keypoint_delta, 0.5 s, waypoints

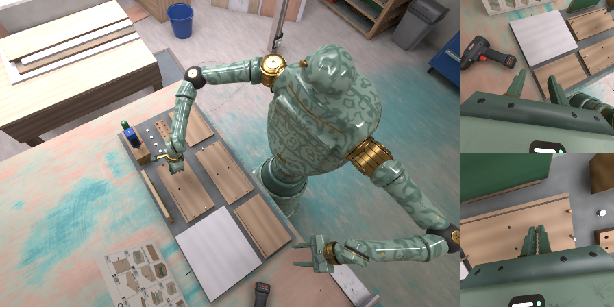R -231 1098 455, -21 97 -13, -55 -1 84, 6. L 269 937 75, -64 77 2, 3 -1 100, 45. Base. Camera 1183, 3 89 45, 100 -4 0

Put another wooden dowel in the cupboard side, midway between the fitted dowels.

R531505432497500504504500494 L500500500500500501500500501 B500500500
